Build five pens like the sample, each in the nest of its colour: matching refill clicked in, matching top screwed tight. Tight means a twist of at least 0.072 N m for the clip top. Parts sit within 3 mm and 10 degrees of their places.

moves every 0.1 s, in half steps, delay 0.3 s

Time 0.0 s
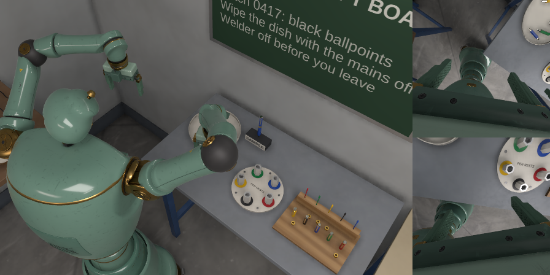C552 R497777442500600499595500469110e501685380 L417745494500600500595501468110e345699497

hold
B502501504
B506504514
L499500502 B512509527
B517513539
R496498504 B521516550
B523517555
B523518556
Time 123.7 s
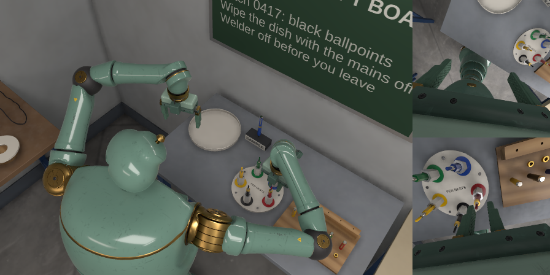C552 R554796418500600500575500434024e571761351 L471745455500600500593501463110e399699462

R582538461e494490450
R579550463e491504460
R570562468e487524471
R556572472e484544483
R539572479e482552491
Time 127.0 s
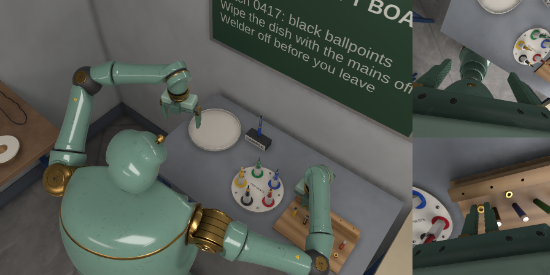C552 R581813409500600500576500435013e568766339 L471745455499600500593501463110e399699462

R440450580
R441458578
R451478563
R464496545
R482502522
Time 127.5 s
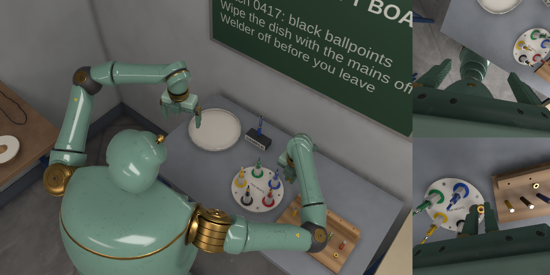C552 R567798429500600500576500434013e570764360 L471745455499600500593501463110e399699462

R493500505
R498500499
hold
hold
R498510499
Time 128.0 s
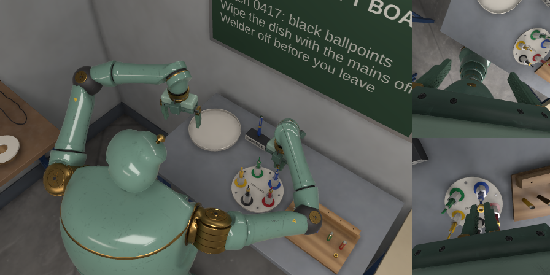C552 R559796439500600500576500434013e568764371 L471745455499600500593501463110e399699462

R496520498
R498526499
R501526498
R501518498
R498506499
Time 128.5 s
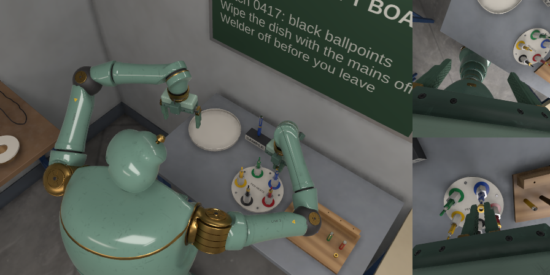C552 R558799439500600500576500435013e567765371 L471745455499600500593501463110e399699462

hold
hold
R498504499
R498512499
R500520500
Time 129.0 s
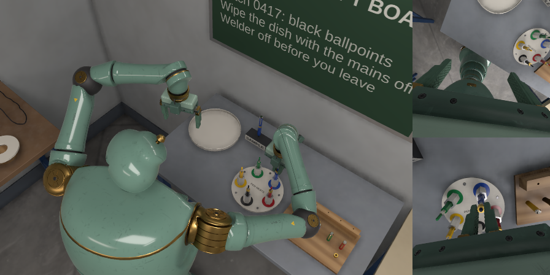C552 R558802439500600500576500435013e567768370 L471745455500600500593501463110e399699462

R500524500
R498526499
R500524500
hold
hold
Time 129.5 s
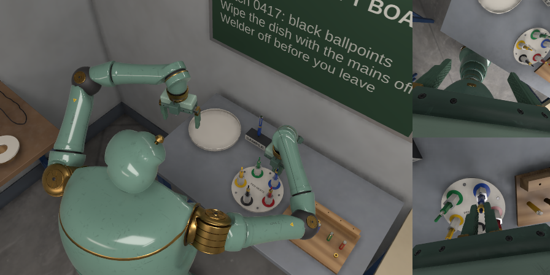C552 R558803439501600501576500434013e566769370 L470744455500600500593500463110e399699462

hold
hold
R500504500496500503500
R500498500493500505500
R500498500490500511500
R498498499488500516500
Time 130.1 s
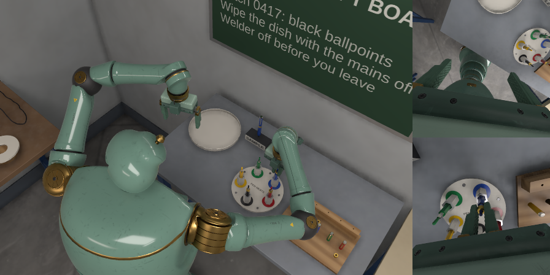C552 R558805439500600501576500435013e566770370 L471745455500600500593500463110e399699462

R499498497486500515500
R499500497487500512500
R498504499494500508500
R498508499
R498506499
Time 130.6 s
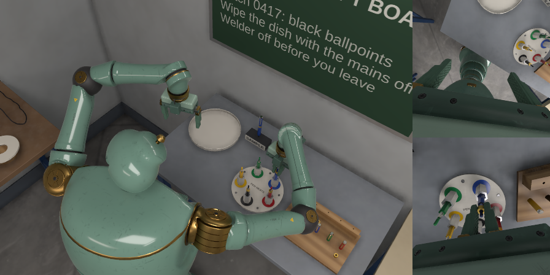C552 R558805439490599491576502434013e566767374 L471745455499600500593501463110e399699462

hold
hold
R500504500
R501506498500500500510
hold
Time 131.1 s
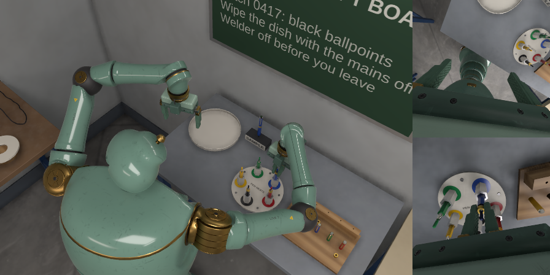C552 R558806439486598488575503434013e566767375 L471745455499600500593501463110e399699462

hold
R500502500
hold
R498498499
hold
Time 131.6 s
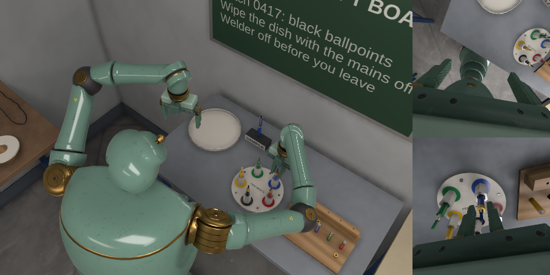C552 R558807439486598488575503434023e566767375 L471745455499600500593501463110e399699462

hold
R500474500507500490500
R501448498516500481500
R500424496517498479500
R504412493514500485500
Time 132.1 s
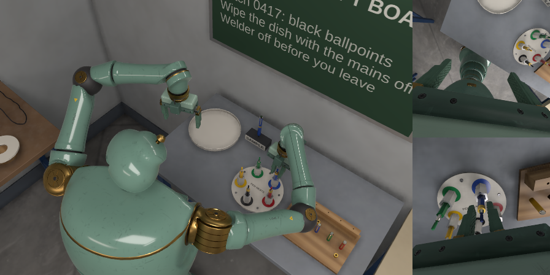C552 R558807439487598488575502434023e566767375 L471745455499600500593501463110e399699462

R512404486508500493500
R521404475e521418477
R535416457e520414461
R549430442
R560456429500500500500
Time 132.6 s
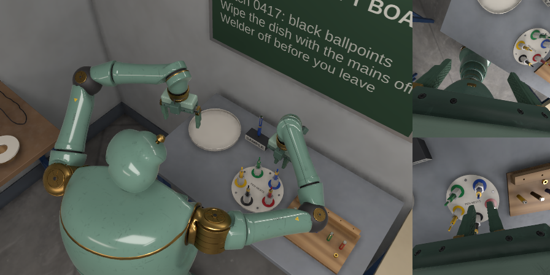C552 R560785437500600500576500435023e570756370 L471745455499600500593501463110e399699462

R564480425
R566508421
R564530425
R559548431
R554560437
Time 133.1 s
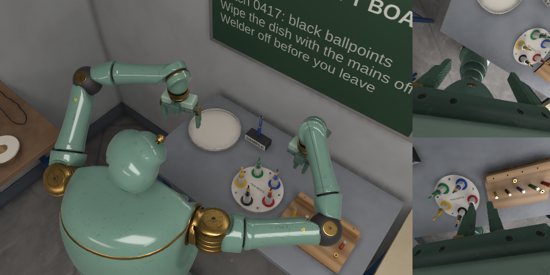C552 R574773420500600501576500435023e574743354 L471745455500600500593500463110e399699462

R548574444
R541582453
R532590462
R526596470
R518598478
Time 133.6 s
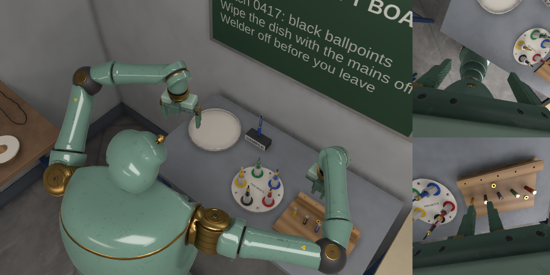C552 R589789403500600500576500435023e571741335 L471745455500600500593500463110e399699462

R512594486
R506580492
R502556496
R498528499
R497510501
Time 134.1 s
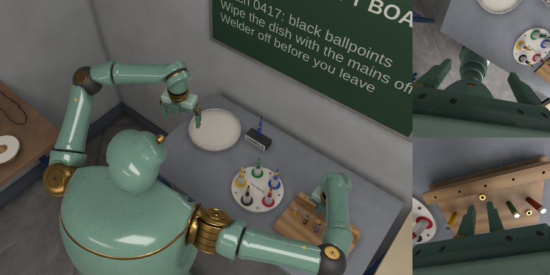C552 R594814397500600500576500435023e570741331 L471745455500600500593501463110e399699462

hold
hold
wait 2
R500498500
hold
hold
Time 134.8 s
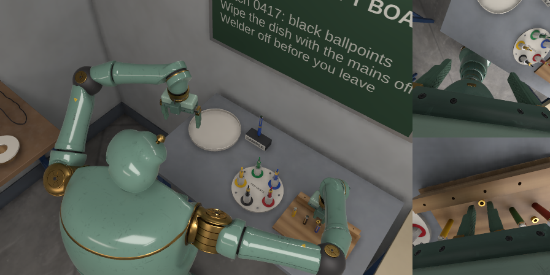C552 R594820397500600500576500435023e571743332 L471745455499600500593501463110e399699462

hold
R500512500
R501524498500502500500
R499530497
R498526499
R498516499
hold
